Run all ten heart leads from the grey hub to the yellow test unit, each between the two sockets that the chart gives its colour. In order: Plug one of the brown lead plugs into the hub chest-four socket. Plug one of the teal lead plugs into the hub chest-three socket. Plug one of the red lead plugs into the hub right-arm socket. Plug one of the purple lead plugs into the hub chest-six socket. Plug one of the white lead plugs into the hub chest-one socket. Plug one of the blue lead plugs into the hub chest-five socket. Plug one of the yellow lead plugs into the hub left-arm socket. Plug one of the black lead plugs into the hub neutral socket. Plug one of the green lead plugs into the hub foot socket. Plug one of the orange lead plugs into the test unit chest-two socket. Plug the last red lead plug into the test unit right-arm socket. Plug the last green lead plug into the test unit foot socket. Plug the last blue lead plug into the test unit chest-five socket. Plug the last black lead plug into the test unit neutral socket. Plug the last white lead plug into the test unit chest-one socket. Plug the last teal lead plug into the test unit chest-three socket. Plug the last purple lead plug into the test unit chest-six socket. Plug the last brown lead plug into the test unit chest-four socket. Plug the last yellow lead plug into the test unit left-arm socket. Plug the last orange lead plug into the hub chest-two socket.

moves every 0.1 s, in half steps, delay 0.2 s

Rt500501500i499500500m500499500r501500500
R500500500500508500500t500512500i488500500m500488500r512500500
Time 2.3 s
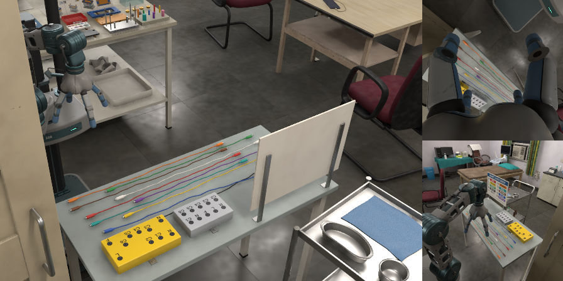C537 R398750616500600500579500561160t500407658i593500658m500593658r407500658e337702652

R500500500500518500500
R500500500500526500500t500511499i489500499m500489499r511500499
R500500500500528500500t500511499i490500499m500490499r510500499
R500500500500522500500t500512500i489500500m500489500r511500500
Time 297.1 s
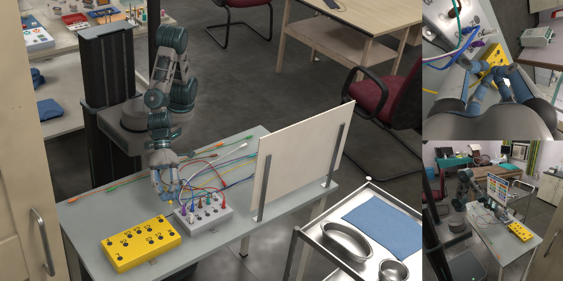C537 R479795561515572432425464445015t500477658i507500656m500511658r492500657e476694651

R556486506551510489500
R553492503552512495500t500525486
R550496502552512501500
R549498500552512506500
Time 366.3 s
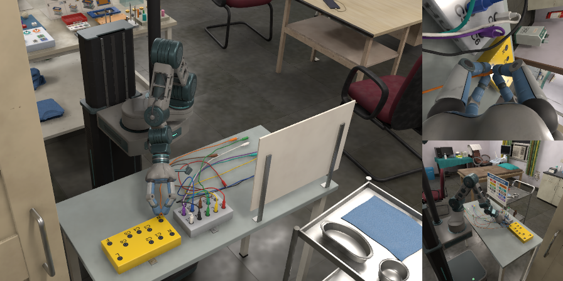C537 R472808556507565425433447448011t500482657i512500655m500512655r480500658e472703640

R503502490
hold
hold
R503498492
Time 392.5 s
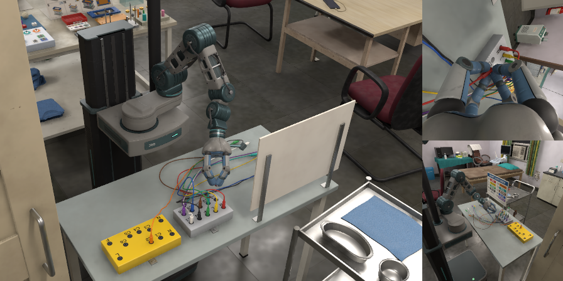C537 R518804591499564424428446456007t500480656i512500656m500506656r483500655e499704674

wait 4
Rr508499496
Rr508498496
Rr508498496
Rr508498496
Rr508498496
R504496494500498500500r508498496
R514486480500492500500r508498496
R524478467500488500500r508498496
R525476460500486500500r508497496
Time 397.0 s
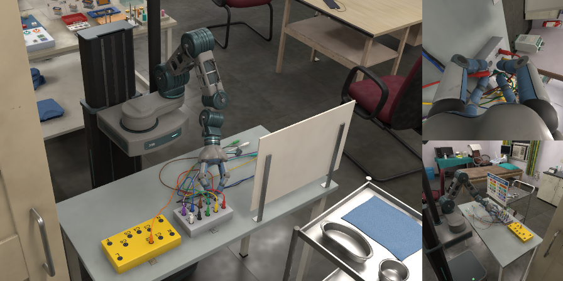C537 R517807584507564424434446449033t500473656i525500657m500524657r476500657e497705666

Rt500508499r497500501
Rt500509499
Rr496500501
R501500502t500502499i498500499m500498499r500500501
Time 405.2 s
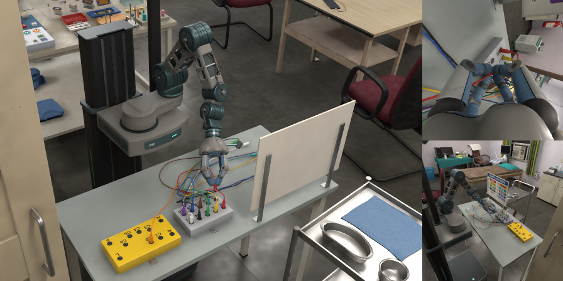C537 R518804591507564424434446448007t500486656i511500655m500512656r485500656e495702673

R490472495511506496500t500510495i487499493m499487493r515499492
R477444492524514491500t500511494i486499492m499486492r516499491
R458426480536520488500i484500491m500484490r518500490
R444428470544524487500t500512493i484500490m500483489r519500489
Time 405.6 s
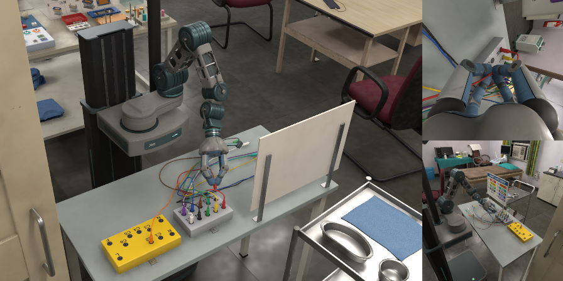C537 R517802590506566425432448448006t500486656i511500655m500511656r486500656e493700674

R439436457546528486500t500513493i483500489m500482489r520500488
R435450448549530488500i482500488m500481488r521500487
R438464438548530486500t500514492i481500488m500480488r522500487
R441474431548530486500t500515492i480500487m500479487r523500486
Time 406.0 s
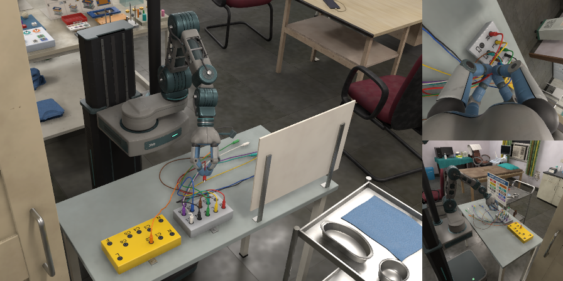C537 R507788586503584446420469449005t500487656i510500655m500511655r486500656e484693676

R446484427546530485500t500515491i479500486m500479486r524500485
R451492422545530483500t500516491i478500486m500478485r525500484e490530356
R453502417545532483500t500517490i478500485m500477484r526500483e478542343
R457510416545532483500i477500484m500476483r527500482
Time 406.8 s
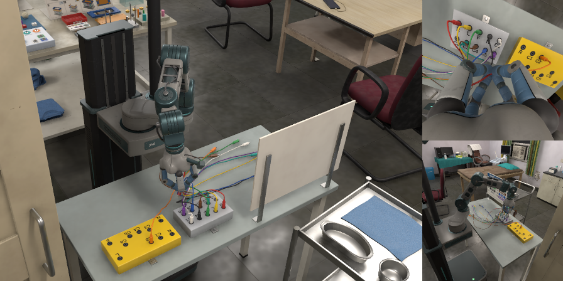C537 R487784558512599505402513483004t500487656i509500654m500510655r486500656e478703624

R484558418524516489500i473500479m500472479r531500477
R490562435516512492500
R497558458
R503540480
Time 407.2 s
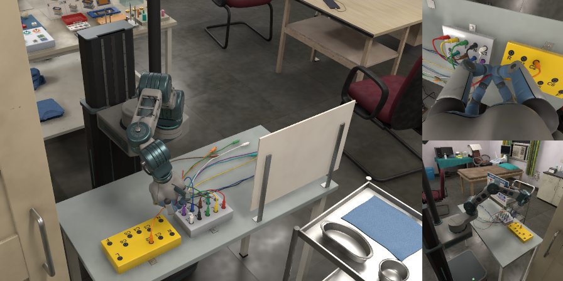C537 R484792542521595522402522500003t500487655i509500654m500509654r486500656e463713592

R503520490
Rt500519488i474500481m500473480r530500479
R499500498497500499500t500514492i482500488m500481487r522500486
hold
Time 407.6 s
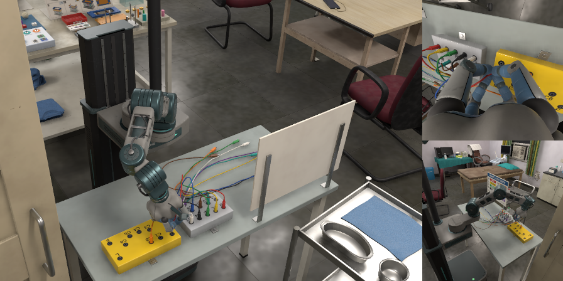C537 R483801536524594525403524503003t500487655i508500654m500509654r486500656e460719583

Rm500481488
hold
hold
R502500499505504490500
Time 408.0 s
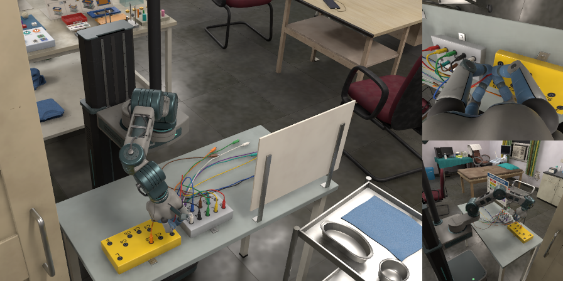C537 R483801536524594524403524503003t500487656i509500654m500510655r486500656e460719584

R501500497508506477500
R490502495511508472500t500515491i480500487m500479486r524500485
R488500496511508472500t500517490i477500484m500476483r527500482
R489500500510506470500t500519488i474500481m500473480r530500479
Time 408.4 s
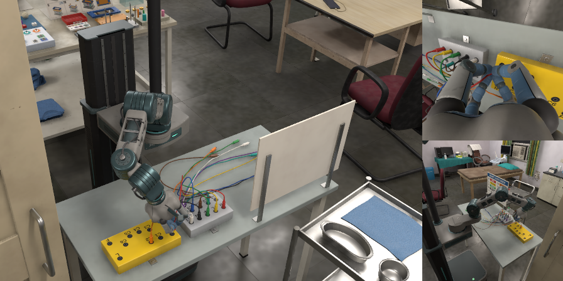C537 R484801535533591526406533506003t500487656i509500654m500510655r486500656e455720580

R487504499510506470500t500520487i473500479m500472479r531500477
R487504499510508470500e424546465
R491504504509508473500e425540471
R493502505506504483500e447524486
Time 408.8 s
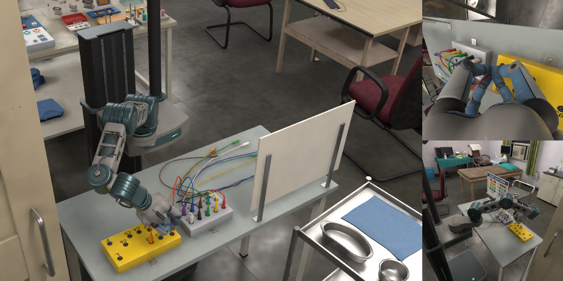C537 R482801535551581530414549513003t500487655i508500654m500509654r486500656e440726572

R495500504503502492500
Rt500518489i476500483m500475482r528500481
Rt500514492i482500488m500481487r522500486
hold
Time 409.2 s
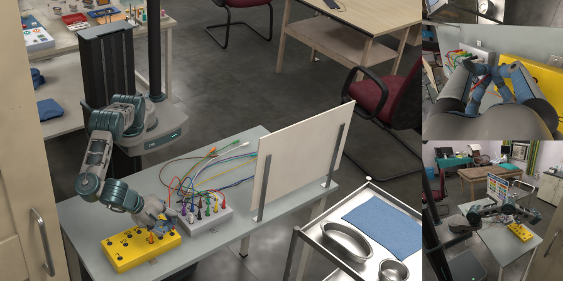C537 R481801535559574531420557517003t500487655i508500654m500509654r486500656e430731569

hold
hold
hold
hold
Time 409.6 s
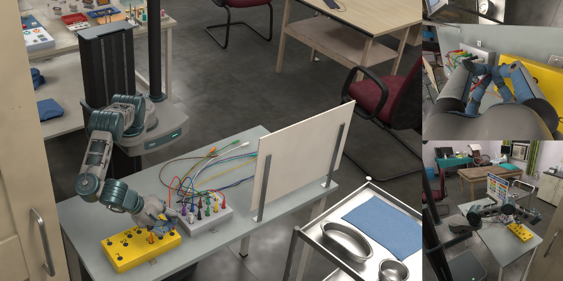C537 R481801535559574531420557518003t500487656i509500654m500509655r486500656e430732569

R497508497t500512494i485500491m500484490r519500489
R492516495t500510495i488500493m500487492r516500491
R492516495t500509496i489500494m500488494r515500492
R497512497t500508495i490500494m500490494r514500492
R500510500t500508496i491500495m500490495r513500493
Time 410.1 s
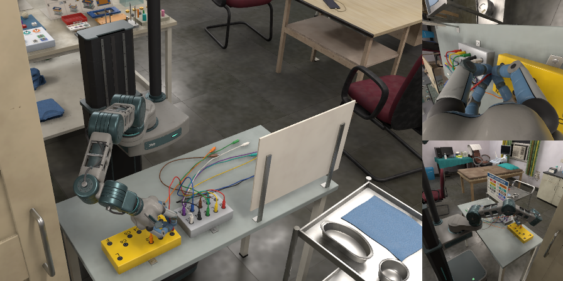C537 R480803535559574531420557518004t500487656i509500654m500510655r486500656e429733568

R502510499r512500493
R506508498r513500493
R512508498t500509495i490500494m500489493r514500492
R514508497t500510495i488500493m500487492r516500491
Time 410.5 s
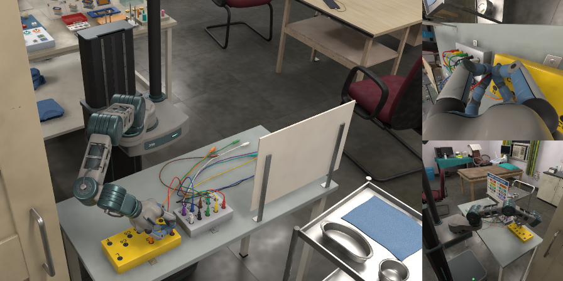C537 R480805534560574531420557518004t500486656i509500655m500510655r485500656e429734568

R516508496t500508496i491500495m500490494r513500493
Rt500506497i494500497m500493497r510500495
Rt500504499i499500500m500498500r505500498
hold
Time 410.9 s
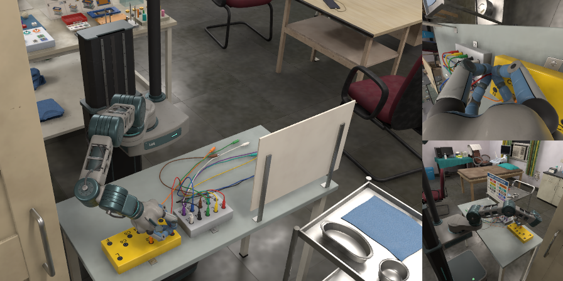C537 R481805534559574531420557518004t500486656i509500654m500510654r485500656e430735567

hold
hold
hold
hold
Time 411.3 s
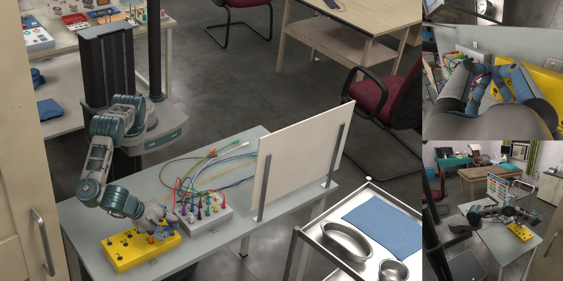C537 R481805534559574531420557518006t500485658i510500655m500510655r484500657e430736567

R508500499492496512500
R510496503483490524500
R511494506480488531500t500506497i496500498m500496498r508500496
R506494504480488531500t500507496i494500497m500494497r510500495
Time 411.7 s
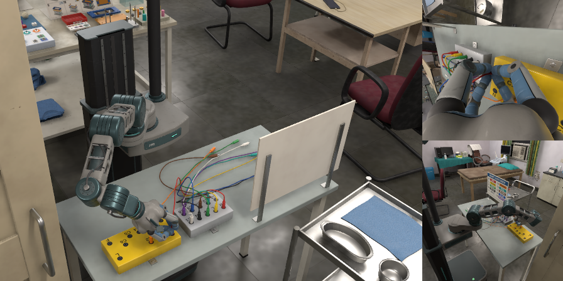C537 R481805534557576530418555516006t500485658i510500655m500510655r484500657e431732568

R505494502480488531500
R505494502479488534500t500508496i493500496m500492496r512500495
R507494502479488534500t500508496i492500495m500490495r513500494
R507496502478488532500t500509496i490500495m500489494r514500493
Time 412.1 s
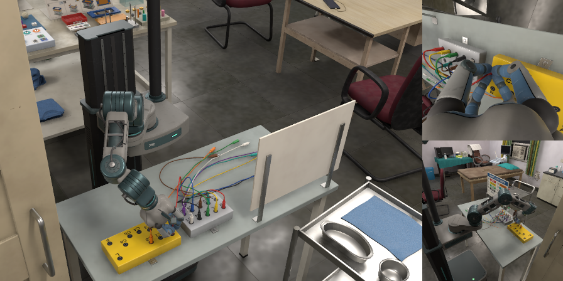C537 R482805534537590523407538502005t500486657i509500655m500510655r485500657e440716577

R505496502478488532500t500509495i489500494m500488493r515500492
R505498502480490531500
R503504501487494522500t500508496i490500495m500489494r513500493
R500512500t500505498i494500497m500493496r509500495
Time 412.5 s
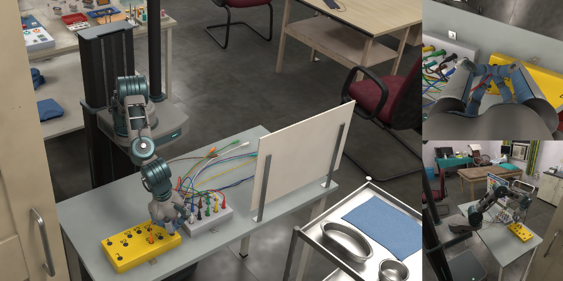C537 R483804535514598511402516490004t500487656i509500655m500510656r485500657e449708586

R497518499497500503500t500502499i499500499m500497498r506500497
R499522498
R499522498
R497520499
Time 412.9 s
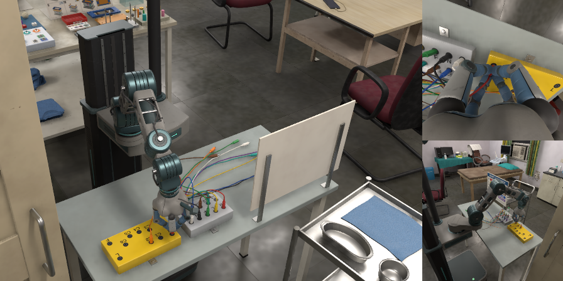C537 R483804535505600506401506487004t500488656i509500655m500511655r485500656e454707589

hold
hold
hold
R494512496m500495498
R492508495
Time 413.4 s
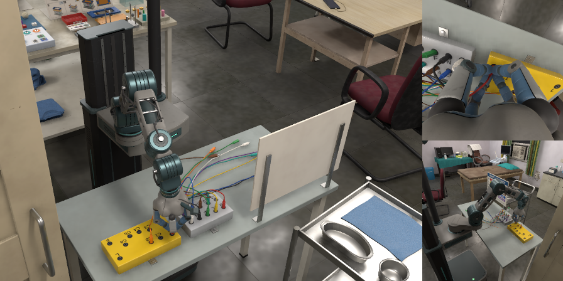C537 R483805535505600505401506487005t500487656i510500655m500512656r485500656e454707589

R491508493
R492512495
R494516496
R497518497
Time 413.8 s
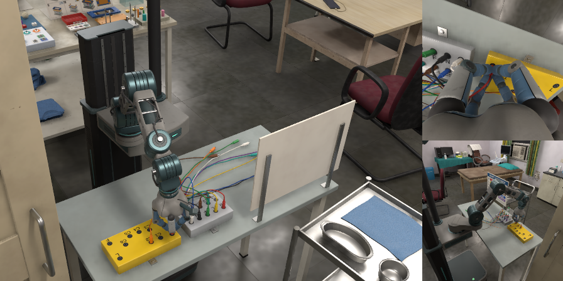C537 R482804534505600506401506487006t500487656i510500655m500512656r485500656e453707589

R497520499
R498518501
hold
hold
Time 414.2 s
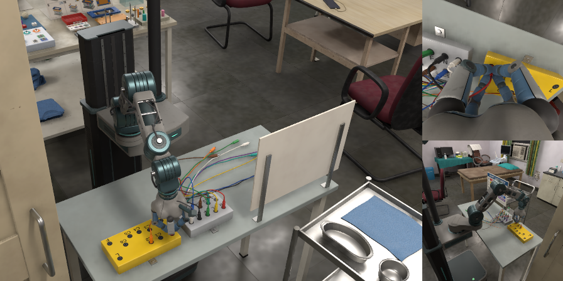C537 R482805534505600506401506487006t500487656i510500655m500512656r485500656e453707588

hold
R500508500i498500499m500496498r505500498
R500502500t500498501i503500501m500501500r501500500
R500498500t500494501i508500502m500507501r496500501
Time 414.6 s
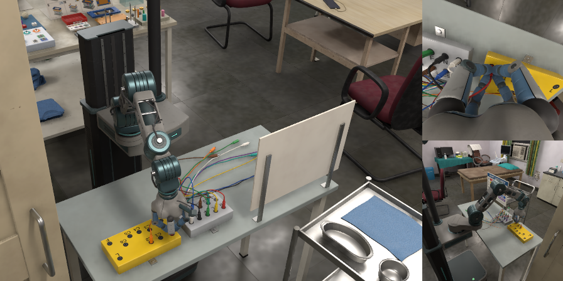C537 R482805534505600505401506487006t500487656i510500655m500512656r485500656e453707589

R500494500t500491501i511500502m500510501r493500501
R502484499498500501500t500482501i517500501m500517501r483500501
R503470501496500500500t500487501r486500501
R501458504489500498500t500493500i509500500r491500500
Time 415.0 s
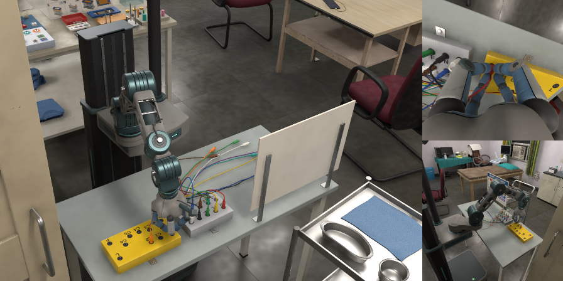C537 R482805534505600506401505487016t500482657i517500657m500517657r482500657e453707589

R499448503480500497500t500499500r498500500
R497440503473500497500
R499432503471500496500
R499428503471500496500
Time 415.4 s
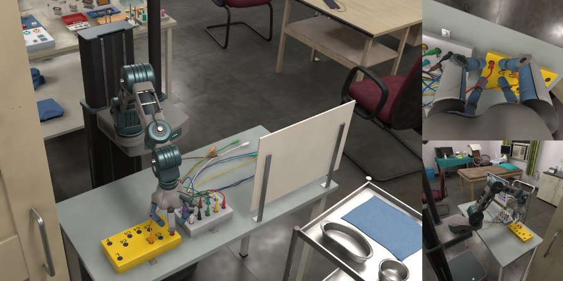C537 R482797534506600497401505487042t500469657i530500657m500530657r469500657e452702596

R501432508473498496500t500505500i495500500m500495500r505500500
R512454532480486497500e467478564
R523476560484472498500t500505500m500495500r505500500e464482561
R529490581486460497500t500503499i496500499m500496499r504500499
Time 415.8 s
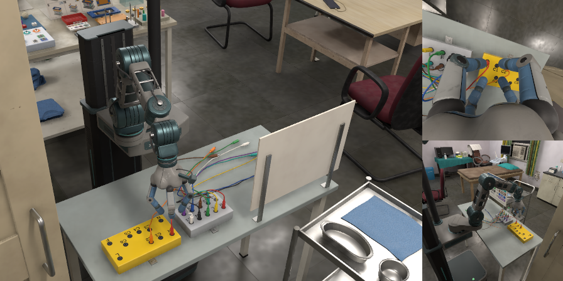C537 R482782534509597476401505485040t500470657i529500657m500530657r470500657e446694610

R533496592485452495500t500509496i487500494m500487494r513500494
R533500592483450496500t500503499i495500498m500495498r505500498
R532502588483448496500t500506498i491500496m500490496r510500496
R531502587484448498500t500508497i489500495m500488495r512500495
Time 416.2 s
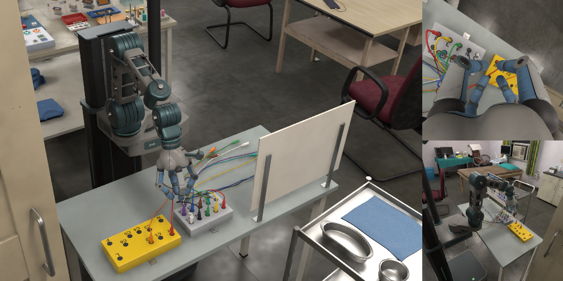C537 R488779549518593468409504459026t500477656i522500656m500522656r478500656e438691624

R530504583481450496500t500496502i506500503m500506503r493500503
R531504580481450496500i510500505e448504526
R530506578481450496500m500511505r489500505e447504512
R528506577481450496500e451502506
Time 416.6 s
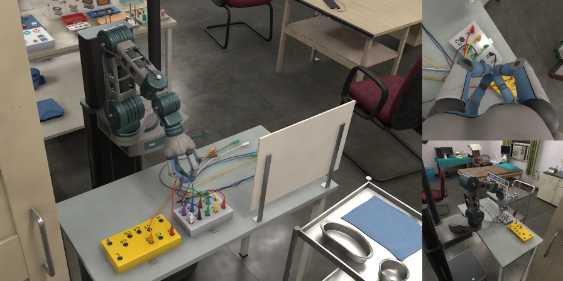C537 R496779567533588465430498429010t500484654i513500652m500513653r487500652e428691636

R528506577481448496500e458500503
R528506577481448496500e468498500
R527508575483450496500e476498499
R529508575483450494500e482498498
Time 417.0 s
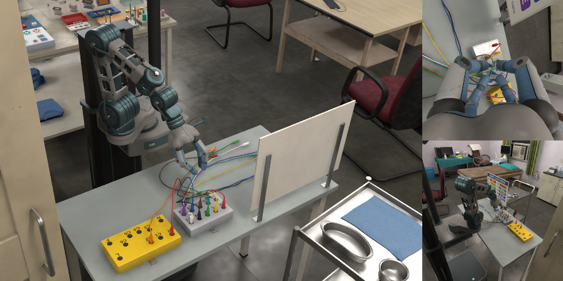C537 R502780583547582468460487409028t500476657i524500657m500523657r477500657e418691637

R529508575483448494500e493496498
R529508577483448494500e502494499
R527510575483450496500e511496500
R529510577485448495500e515498501
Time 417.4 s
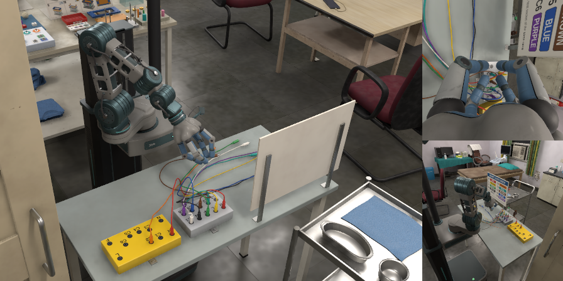C537 R509781600560576477494475403028t500476657i524500657m500524657r476500657e414691637

R531510576486448492500e523500500
R531512576486448492500e529500497
R530514578486448492500e536504495
R533514580488446492500e543508494
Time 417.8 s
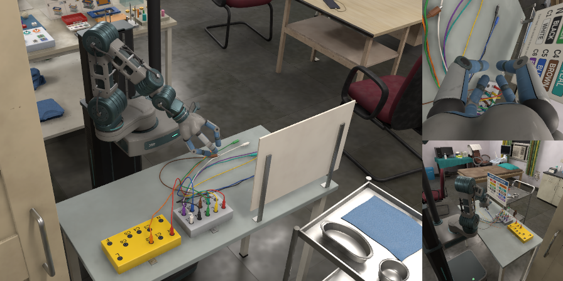C537 R515783616569572492528463411028t500476657i524500657m500524657r476500657e417691637

R534516581491446493500e550510489
R534520583491446493500e559512481
R537522584493446492500
R538528588495446491500
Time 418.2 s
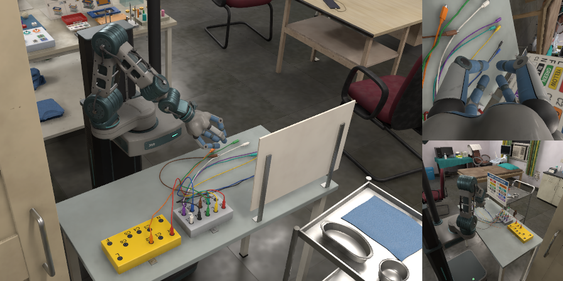C537 R522786633572569512556453432028t500476657i524500657m500524657r476500657e426692636

R538532593495448491500
R539544596497450493500
R539554594500454494500
R528558568503470497500
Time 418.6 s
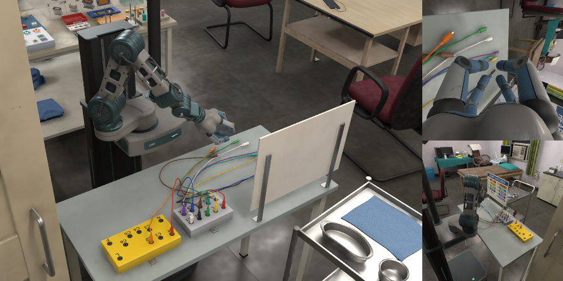C537 R530792652566566535574447460028t500476657i524500657m500524657r476500657e442695631

R517552538504488500500
R506532517
R502516506501500502500
hold
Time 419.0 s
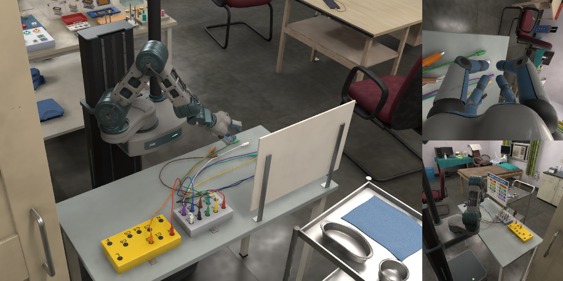C537 R536803668558564550580445477028t500476657i524500657m500524657r476500657e461703628

hold
hold
R505508513
R513518527503500501500
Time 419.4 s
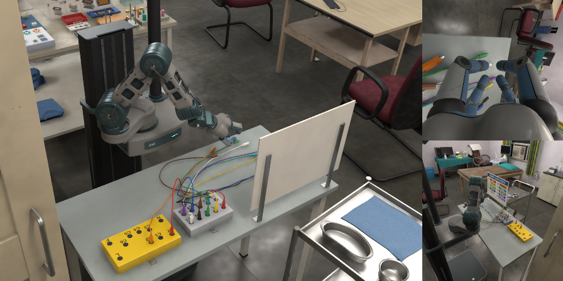C537 R536805668557564551581446477028t500476657i524500657m500524657r476500657e463704628

R520532540503502501500
R520542540500504500500
R512542530
R506536517
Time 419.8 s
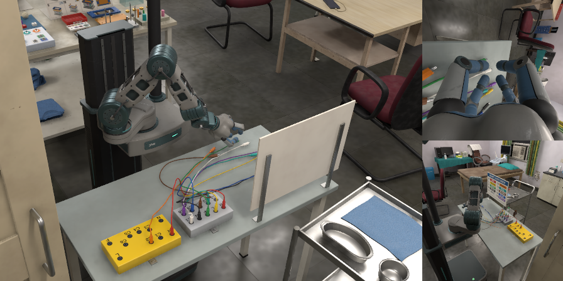C537 R539810674557564551581447476028t500476657i524500657m500524657r476500657e468706631

R502526506
R501520502
R498512501
Rt500504500i495500500m500495500r505500500
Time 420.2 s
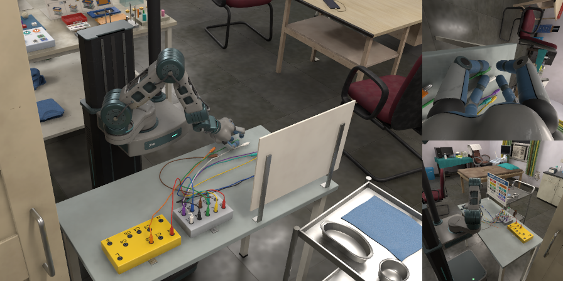C537 R541817677558564550581446476028t500476657i524500657m500524657r476500657e475711634

R499506498
R499508498t500504501i495500500m500495500
R500506500t500499501i495500500m500495500r504500501
R500506500t500501499i497500498m500496498r503500498
